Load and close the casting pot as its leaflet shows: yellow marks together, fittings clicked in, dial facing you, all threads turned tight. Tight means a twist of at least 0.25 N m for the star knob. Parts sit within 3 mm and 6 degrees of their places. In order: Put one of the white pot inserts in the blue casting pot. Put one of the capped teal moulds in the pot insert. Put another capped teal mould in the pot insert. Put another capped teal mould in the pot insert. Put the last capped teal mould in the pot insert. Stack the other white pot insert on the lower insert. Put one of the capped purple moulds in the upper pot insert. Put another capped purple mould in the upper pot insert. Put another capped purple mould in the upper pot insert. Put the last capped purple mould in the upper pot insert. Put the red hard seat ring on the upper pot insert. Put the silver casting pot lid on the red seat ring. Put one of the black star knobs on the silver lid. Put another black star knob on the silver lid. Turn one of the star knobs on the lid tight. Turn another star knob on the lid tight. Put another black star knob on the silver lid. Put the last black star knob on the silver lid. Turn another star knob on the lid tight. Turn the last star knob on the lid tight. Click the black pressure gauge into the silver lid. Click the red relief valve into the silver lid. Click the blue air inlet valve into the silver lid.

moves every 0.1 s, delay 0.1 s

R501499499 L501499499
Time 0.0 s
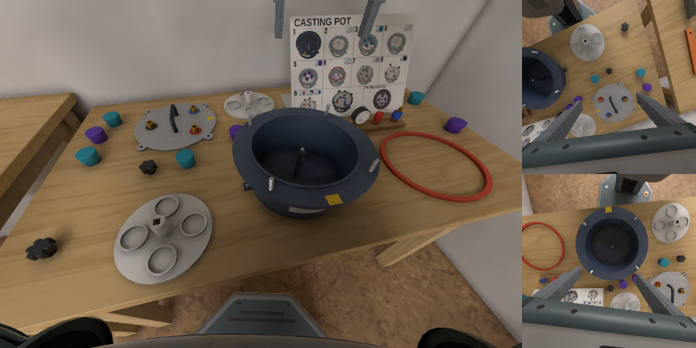C549 R525523345500600500400500502128e593472297 L428510351500600500400500502128e389468280

R501498499 L501497499
R501494499e499496502 L501493499e501495502
R500488499e499490502 L501488499e501489502
R500481499e499482502 L500481498e500482502
R500475498e499477502 L500475498e501477502
R501469499e498474501 L500468498e502473503
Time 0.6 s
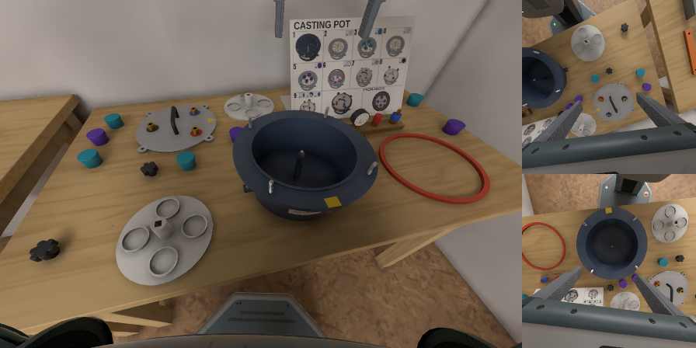C549 R525523345500600500400500502128e593471297 L428509351500600500400500502128e389468280

R501466499e498472501 L501466499e503472503
R501466499e498472501 L501466499e503471503
R501468499e499472502 L501469499e503472503
R501470499e499473502 L501470499e502472503
R501472499e499473502 L501472499e501472502
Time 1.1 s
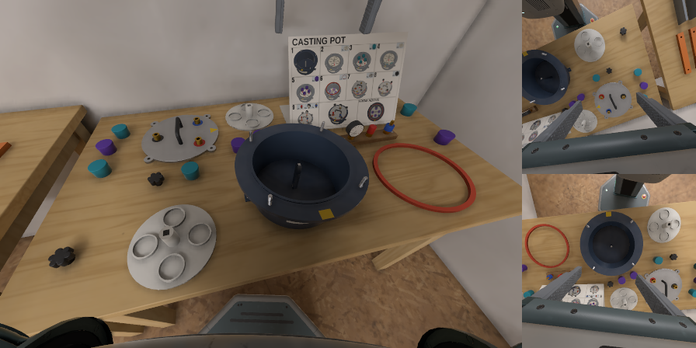C549 R525521345500600500400500503128e593471297 L428508351500600500400500502128e390468280

R500472498e499473502 L501471499e501472502
R500471498e499473502 L501471499e501472502
R500472498e500473502 L500471498e501473502
R501471499e499473502 L500471498e501473503
R501471499e499473502 L500471499e501473503
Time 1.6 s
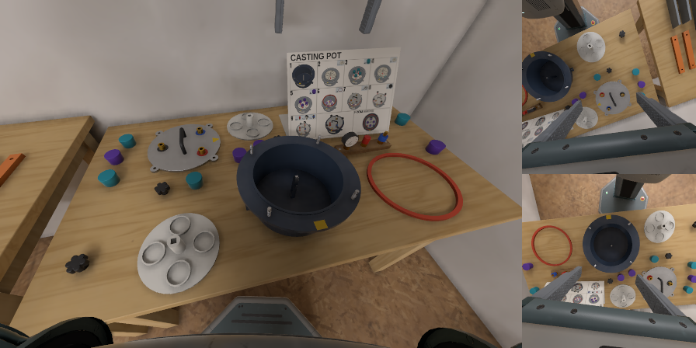C549 R525521345500600500400500502128e593471297 L428508351500600500400500502128e390467280

R501470499e499473502 L501470499e501472503
R501471499e499472502 L501470499e501472503
R501472499e500472502 L501471499e501472502
R501472499e500472502 L501471499e501472502
R501471499e499472502 L501471499e501472502
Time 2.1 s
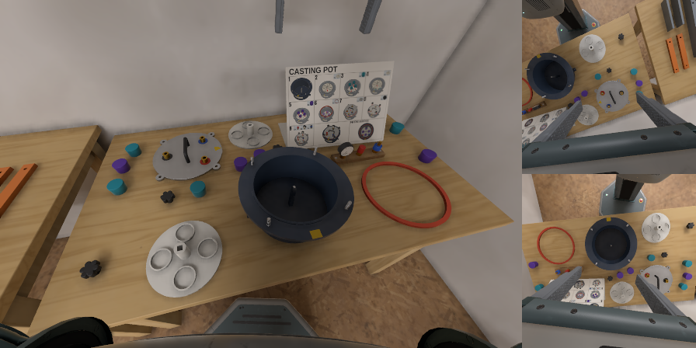C549 R525521345500600500400500503128e593471297 L428508351500600500400500502128e390468280

R501471499e499473502 L501471498e501472502
R501471498e499473502 L501471498e501472502
R500473498e500473502 L501473498e500473502
R500477498e501474503 L501477499e499474502
R501483499e501481503 L501483499e499480502
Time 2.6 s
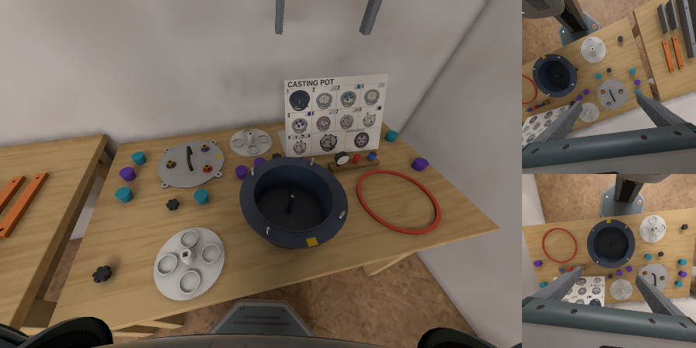C549 R525521345500600500400500502128e593471297 L428508351500600500400500502128e390468280

hold
hold
hold
hold
R500498498
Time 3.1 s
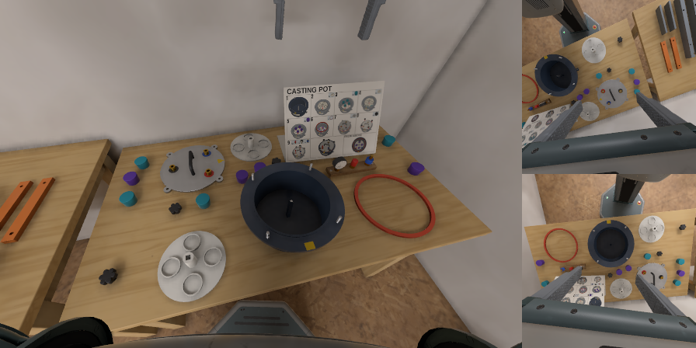C549 R525523345500600500400500503128e594472297 L428510351500600500400500502128e389468280

hold
hold
R497515508 L494515498500499500500e485513506
R493532518 L487533498500498500500e469527511
R488552529 L478554499500497500500e454543514
R484563536500500500460 L472566500500496500460e449551514
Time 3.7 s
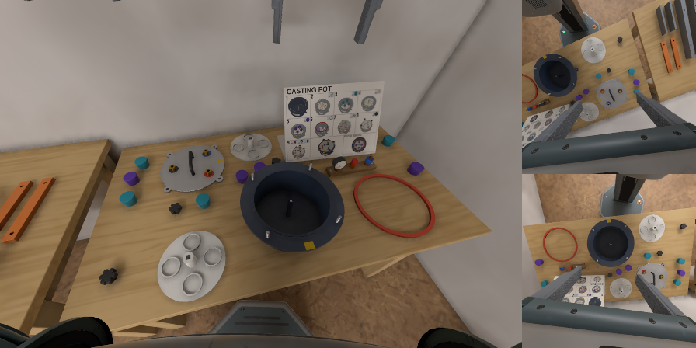C549 R524526347500600500400500503128e592473300 L427513351500600500400500502128e385471281

R483569540500500500460 L470573499500495500460e452550508
R483571540501500500460 L470574498500495500466e457546502
R484572540501500501463 L471575497500495500500e462543498
R484572539 L471575497500495500500e462549501
R484573540 L471575497500495500500
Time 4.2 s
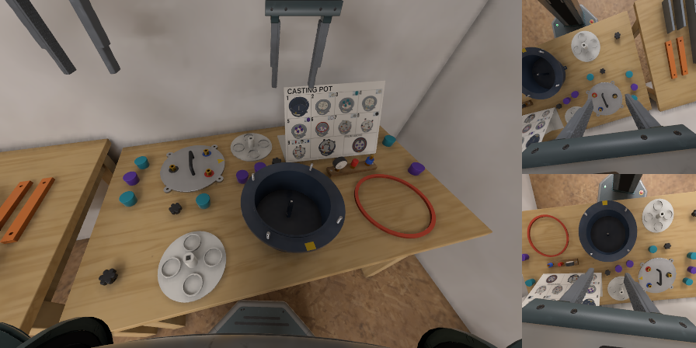C549 R518553362501600499400501502058e587485313 L415542351500600500400500495076e367489283

R483573542 L471576498500495500500
R483573542e471546534 L470576498500495500500e469555499
R484572541e468548531 L471575498500495500500e472553497
R484572541e466550529 L471575498501495500500e475553496
R484572541 L471575498501495500500e478551495
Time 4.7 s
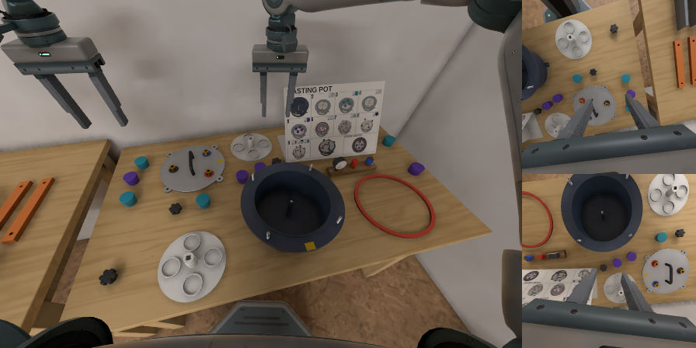C549 R511583379500600499400500502058e577502327 L403573351500600500401500488076e353510282

R484572541 L471575498501496500500
R484572542 L470575498500496500500
R484573541 L470575498500495500500e486544493
R485572539 L470575498500495500500
R487566532 L470575498501495500500
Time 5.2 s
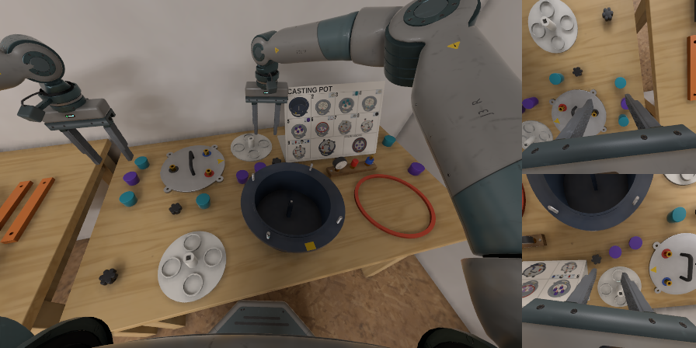C549 R504612396500600498400500502058e563525337 L391604351500600499402500482076e346529279

R490556524 L471574498501496500500
R495536514 L476566497
R499518507 L482555497e498524501
R501505502 L490535498
L496518499
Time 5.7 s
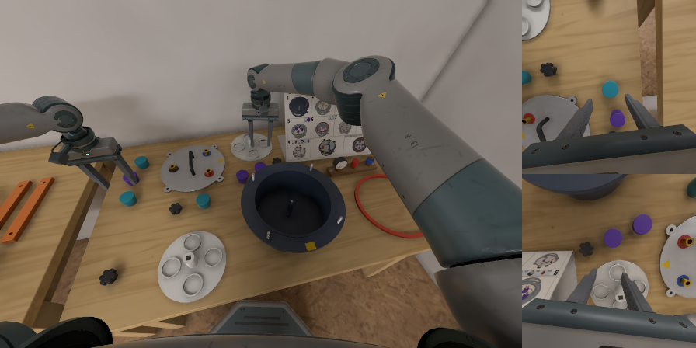C549 R500633405500600499400500502058e551544339 L381632350500600499403500477076e343542277

R501499499501500500500
hold
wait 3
L501498499
R502498497 L502497498
R502497497
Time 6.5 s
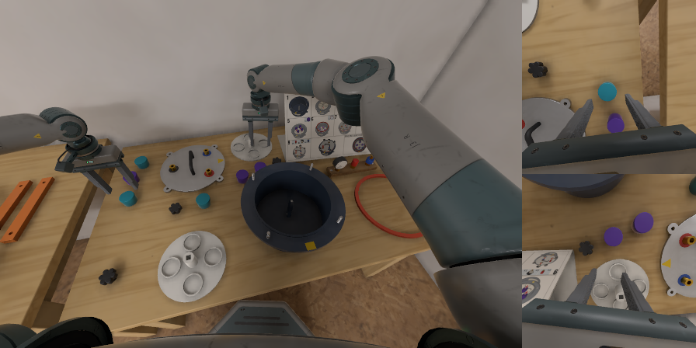C549 R500633406500600500400500502058e551544339 L379637350500600500403500477076e342544277

hold
hold
L501498499
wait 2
B502497503
B508488513
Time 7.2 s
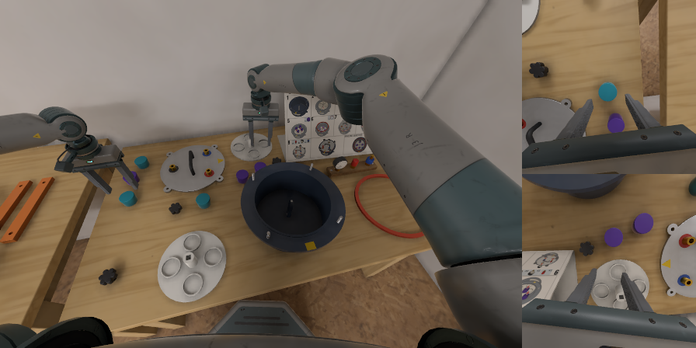C549 R500632405500600500400500502058e551543339 L380636350500600500403500477076e342544277

B517475528
B526463541
B532456548
B533455550
B530460546
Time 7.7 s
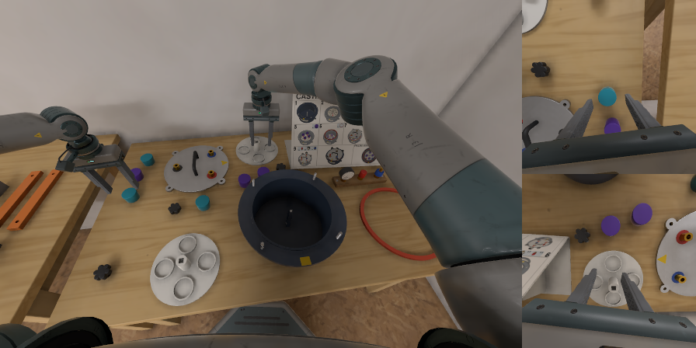C549 R501632406500600500400500503058e552543340 L380636351500600500403500477076e343544278

B522469536
B513482521
hold
hold
hold
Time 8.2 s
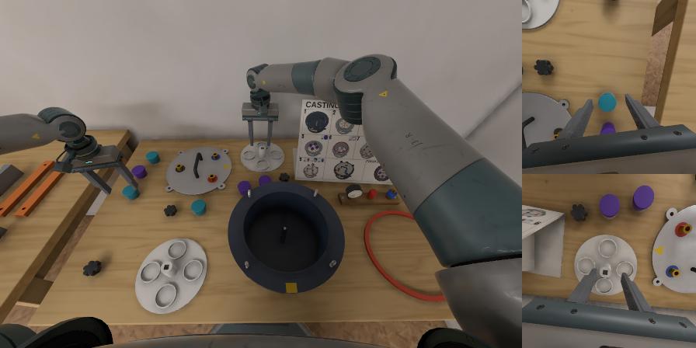C549 R500632405500600500400500502058e550543339 L379636350500600500403500477076e341544276

hold
hold
hold
hold
hold
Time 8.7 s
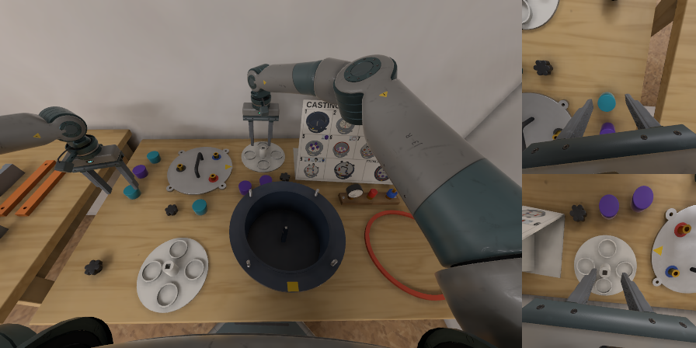C549 R500633405500600500400500503058e551543339 L380636350500600500403500477076e342544277

hold
R507512500
R512525502
R513536502
R508536501
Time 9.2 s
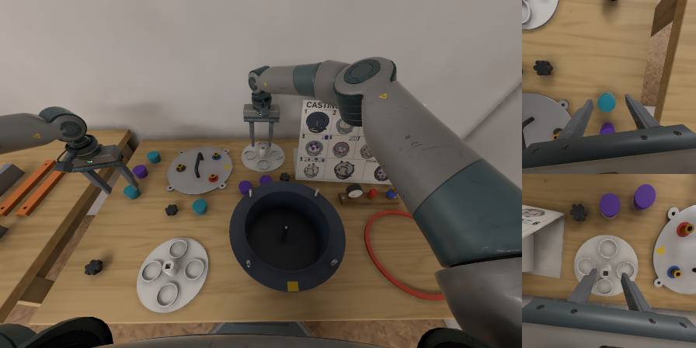C549 R502635406500600500400500502058e552545340 L380636350500600500403500477076e342544277

R504525500
hold
R501503499
R501500498501500500460
R501499498500500500460
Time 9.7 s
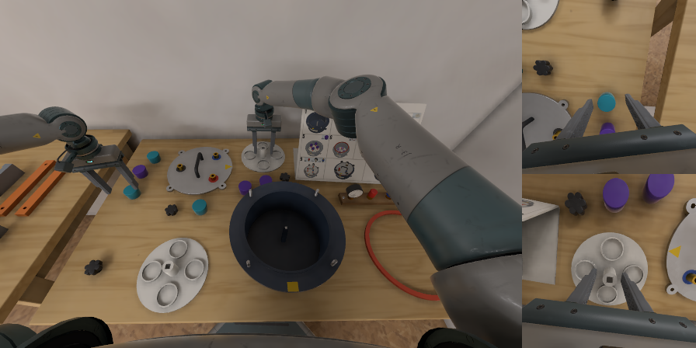C549 R504645406500600500400500502058e551552340 L380636350500600500403500477076e342544277

R501499499500501500460
R501499499500501500471
hold
hold
hold
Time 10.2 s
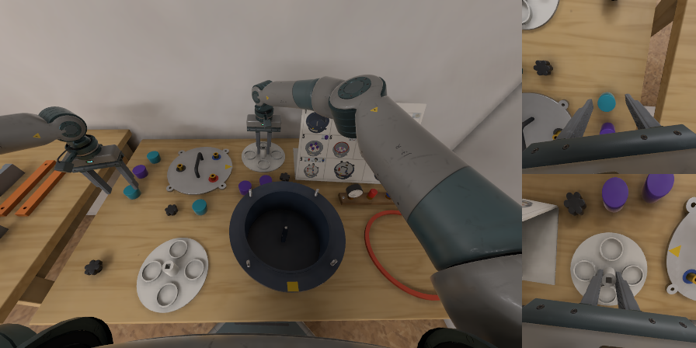C549 R503645406500600500400500503029e551552340 L379636350500600500403500477076e342544277

R501483497
R502467494
R503450486
R505442474
R506442461e533445495
R508444452e535442491
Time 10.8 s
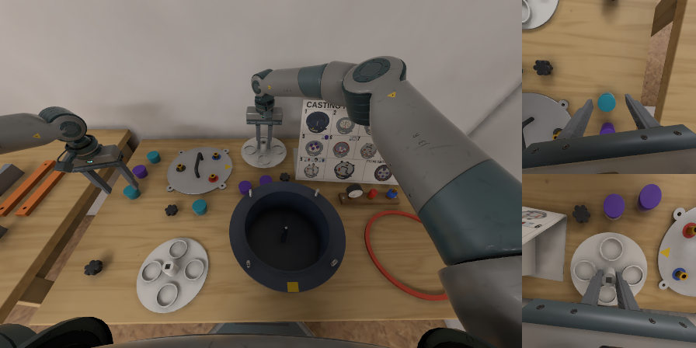C549 R504633403500600501400500503029e557541339 L380636350500600500403500477076e342544277

R509446443
R510446437
R511447431
R512451427e535449477
R513459423e532453476
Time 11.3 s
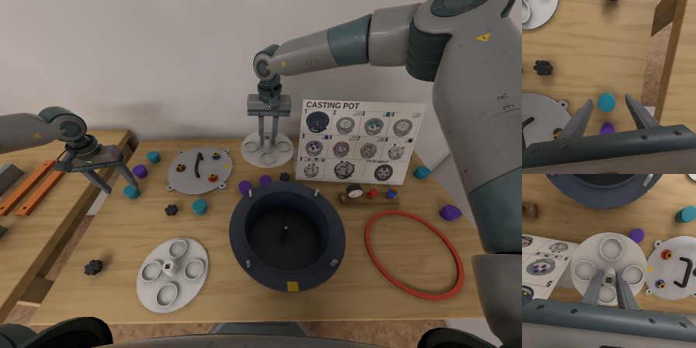C549 R507612382500600502400500503029e573517334 L379636350500600500403500477076e342544277

R513468419e529458475
R513478416e526464476
R514486414e523469477
R514492413e519472478
R514496413e515475480
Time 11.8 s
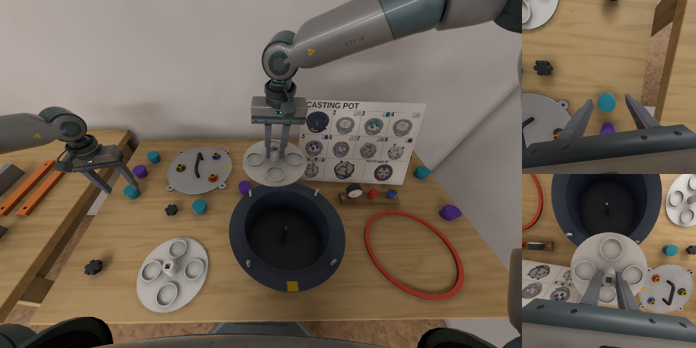C549 R511600351500600502400500503029e586499323 L379636350500600500403500477076e342544277

R514501413e509478482
R514507415e503481486
R512522426e493491496
R510534441e484503507
R507539462e481513514
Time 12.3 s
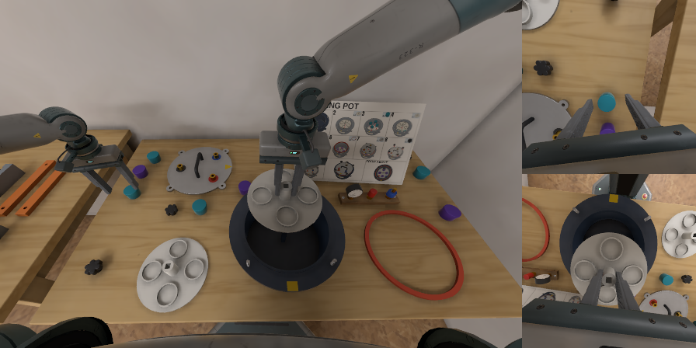C549 R516601318500600502400500503029e589489316 L379636350500600500403500477076e342544278

R504534479
R502525491
R501517496
hold
R501504498
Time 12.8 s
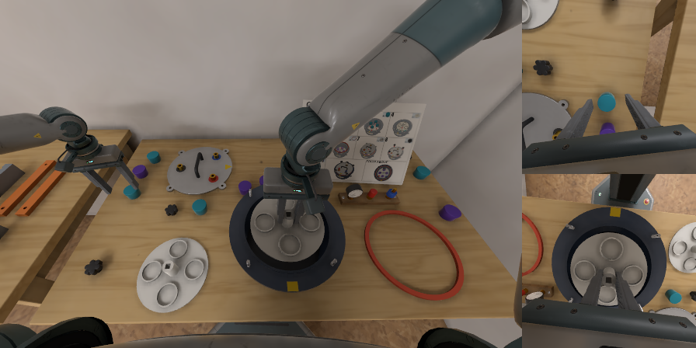C549 R518614309500600500400500503029e584494321 L379636350500600500403500477076e342544277

hold
hold
hold
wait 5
L503495506
L505493512
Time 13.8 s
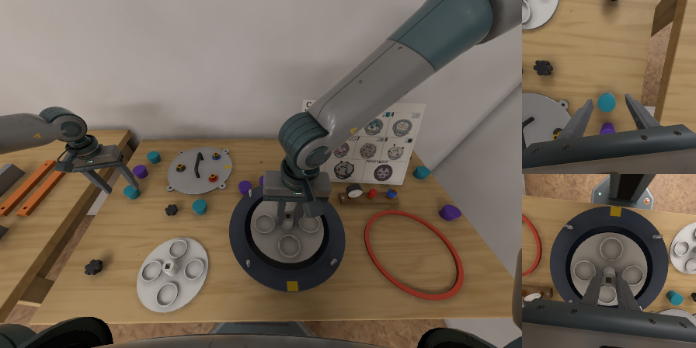C549 R518615309500600500400500503029e583495322 L379636350500600500403500477076e342544277

L506497513
R501500500 L504503510
L502505505
R500499499
hold
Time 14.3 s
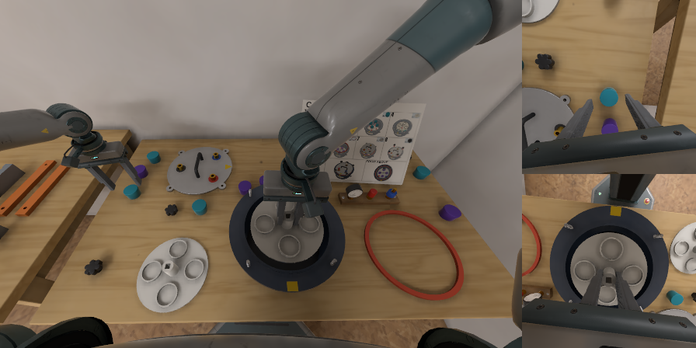C549 R518616309500600500400500503029e583495322 L381637354500600500403500477076e344543281

hold
hold
R501507499 L501502499
R501514499501500501500 L501506499
R501521498e494515511 L501511499
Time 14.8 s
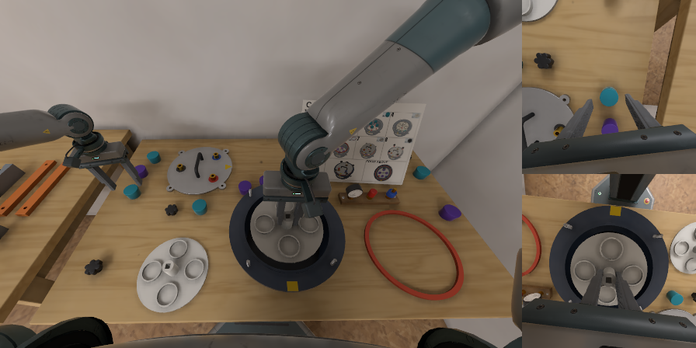C549 R518616309500600500400500503029e583495322 L381637355500600500403500477076e344544282

R501523499e492517511 L501513499
R501531499e489524515 L501514499
R501540499e487533520 L501513499
R501547499500500500500e489547524 L501512499
R501550498e497559525 L501511499
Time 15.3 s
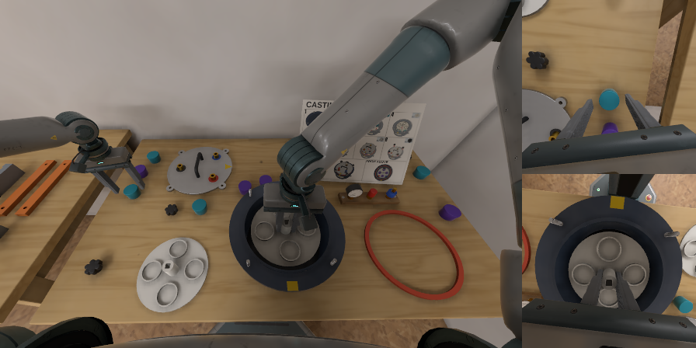C549 R518628309499600501400499504029e580503327 L381643355500600500403500477076e345545283

R501543499e504555521 L501510499
R501532499 L501507499
R501519499
hold
hold
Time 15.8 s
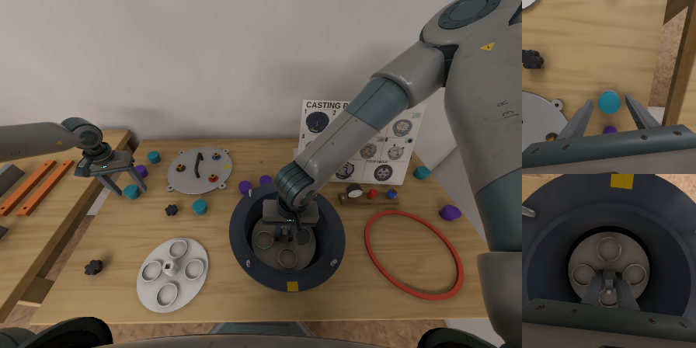C549 R518643308500600501400500504029e579521335 L381647355500600500403500477076e345546284

R501500499500500501517 L501499499500500501460
L501499499500500501460
L501499499500500500460
L501499499500500500490
R501499499 L500499499500500500490
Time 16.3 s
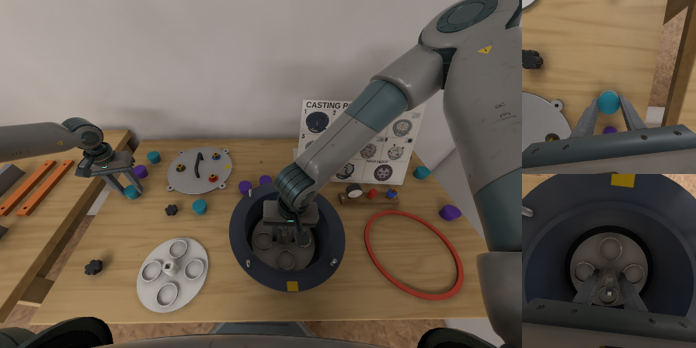C549 R518643308499600500400499504046e579523335 L381647354500600500403500477047e345546284

L500499499500500500490
hold
L501499499
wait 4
R501481499 L502489498
R501462499 L506478497500499500500
R500439499e512444477 L517467493500497500500
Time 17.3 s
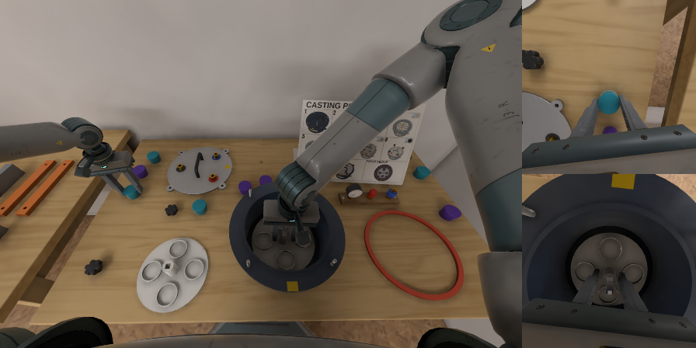C549 R518641308499600500400499504046e580522334 L381646354500600500403500477047e345546284

R503427499e518436469 L531462488500496500500
R515426506500504500500e536440462 L544464483500494500500
R531433514500508500500e556453458 L552468480500494500500
R550449523499512500500e573473456 L557473478500493500500
R563463530499514500500e581490455 L559476477499494500500e511485520
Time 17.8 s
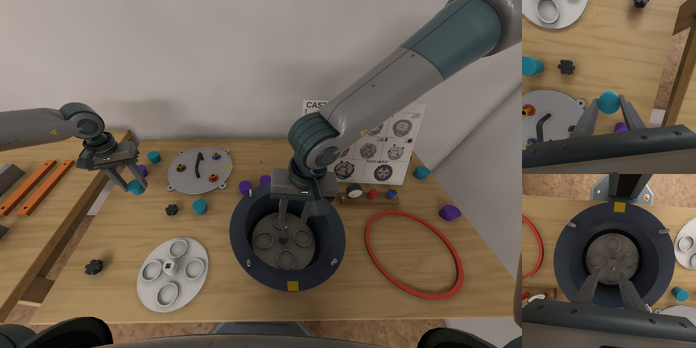C549 R523614312499600501400499509046e590499323 L395633350500600501404500470047e345542284

R571475534499515500500e582504456 L560478477499494500500e514484523
R574482535500516500530e583523459 L560479477499494500500e517483526
R576489536500516499500e580537461 L560479476500493499500e519484528
R577495536500516499500e574547463 L560479476500493499500e522483530
R579499537500515499500e562542462 L560479476500493499500e526482533
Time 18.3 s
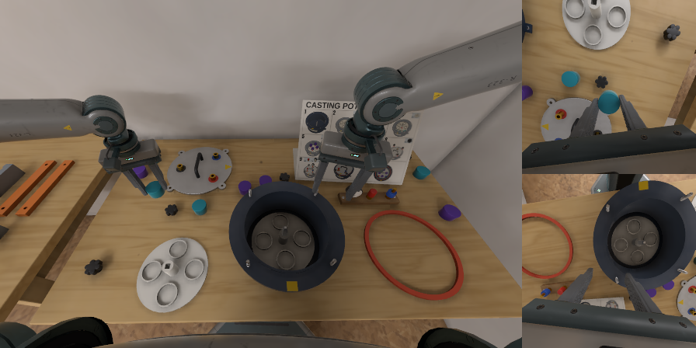C549 R550605325498600500404498529076e623501305 L418624341499600501408500462047e350536292

R579501537500515499500e553542464 L560480476499494500500e530481536
R579502537500515499500e544539466 L559480476499494500500e534480537
R578502537500516498500 L559480476499494499500e538479537
R578502537500516498500 L559480476500494499500
R578502538501516498500 L560480476500493499500
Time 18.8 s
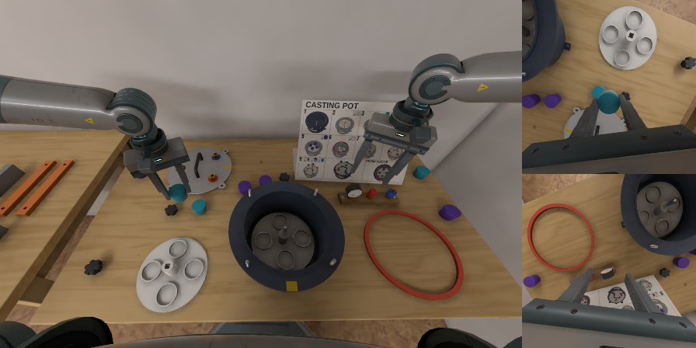C549 R580605340498600500412498548076e645518289 L441616332499600500411499454047e362528305

R578502538501515498500 L560481476500493500500
R578502538501515498500e513523488 L560482476500493499500e555478536
R578502538500516499500 L560484476500494499500e559479534
R578501537500516499500 L560487476499494499500e561479531
R577501537500516498500 L560489476499494499500e565481529
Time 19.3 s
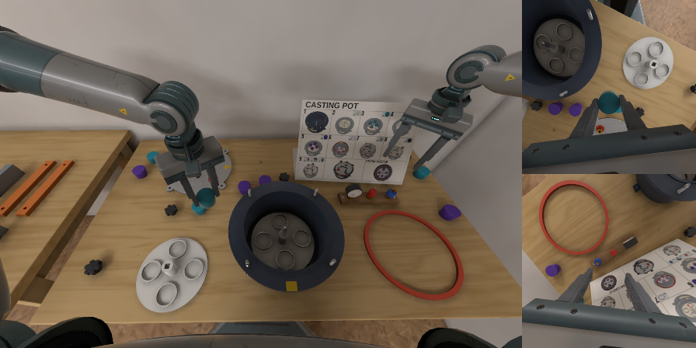C549 R611606356498600500425499566076e652527282 L465609322499600501416500446047e382519320

R577501538501515498500 L561492476499493499500
R576501538501515498500 L561496475500493499500
R575501537501515498500 L560501475500494499500
R571501535501515498500 L558510476500496499500e572500521
R565504532500514498500 L553520478500497499500e569508519
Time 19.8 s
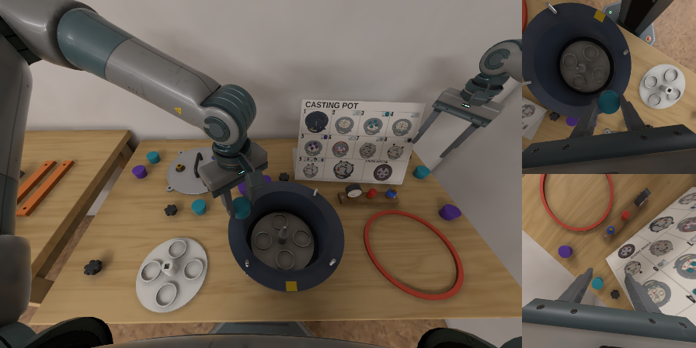C549 R641606370498600500440499580076e651530285 L490607313499600500421499438047e410512331

R555520527500512498500 L538536484e555522518
R543540522500510498500 L522550490e538535517
R529560515501507497500 L508558496e522544516
R518570510 L501558498e516545513
R509567505 L499549498
